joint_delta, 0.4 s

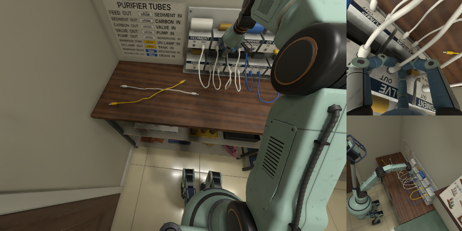R joints 1 28 61 5 58 -105, 667 10 187, 37 6 -93, -21 98 -2, 8, tips 0 -25 131, 4 -2 131, -6 -2 131. Torso joints 173. Base. Head 6 60. Camera 44 216 566, 49 5 -87, 10 -100 0

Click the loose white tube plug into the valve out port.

R506484547539415399511t500512494i479492478m523492479 E500500
